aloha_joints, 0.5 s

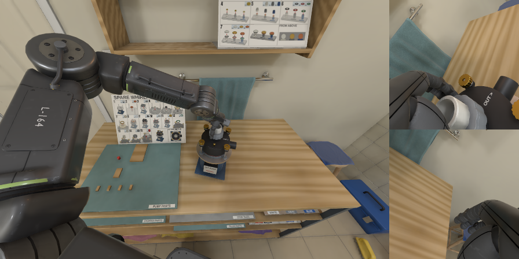R joints 27 104 -3 120 96 -72 30, 419 -385 383, 0 0 -100, 100 0 0, 81, tips 13 -10 103, 18 89 104, 3 90 105, -11 90 102, -24 88 86. L joints 122 30 -124 109 76 -48 69, 536 61 251, -2 0 -100, -95 30 2, 63, tips 13 -1 104, 20 -76 105, 6 -77 105, -8 -34 55, -18 -33 49. Torso joints 719. Base. Head 18 42. Camera 132 25 616, 71 23 -67, 31 -95 0
[2.129, 0.522, -2.159, 1.905, 1.323, -0.832, 1.211, 0.78, 0.013, -0.001, 0.104, 0.020, -0.076, 0.105, 0.006, -0.077, 0.105, -0.008, -0.034, 0.055, -0.018, -0.033, 0.049, 0.479, 1.810, -0.055, 2.090, 1.670, -1.261, 0.516, 1.00, 0.013, -0.010, 0.103, 0.018, 0.089, 0.104, 0.003, 0.090, 0.105, -0.011, 0.090, 0.102, -0.024, 0.088, 0.086, 0.719, 0.000, 0.000, 0.000, 0.313, 0.731]

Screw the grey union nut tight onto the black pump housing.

[2.139, 0.422, -2.148, 1.903, 1.263, -1.065, 1.641, 0.77, 0.013, -0.001, 0.104, 0.020, -0.076, 0.105, 0.006, -0.077, 0.105, -0.008, -0.034, 0.055, -0.017, -0.033, 0.050, 0.480, 1.810, -0.055, 2.091, 1.671, -1.260, 0.517, 1.00, 0.013, -0.010, 0.103, 0.018, 0.089, 0.104, 0.003, 0.090, 0.105, -0.011, 0.090, 0.102, -0.024, 0.088, 0.086, 0.719, 0.000, 0.000, 0.000, 0.313, 0.731]
